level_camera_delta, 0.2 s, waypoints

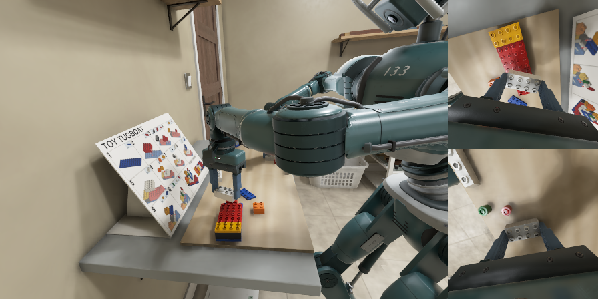R 195 372 960, -1 100 0, -96 -1 26, 63. L -19 311 554, -1 100 -1, -82 0 57, 63. Base. Camera 401, -2 32 95, 100 7 0

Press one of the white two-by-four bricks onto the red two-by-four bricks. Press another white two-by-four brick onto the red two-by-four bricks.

R500500500501501500489 L503510475500465499489 B500500500
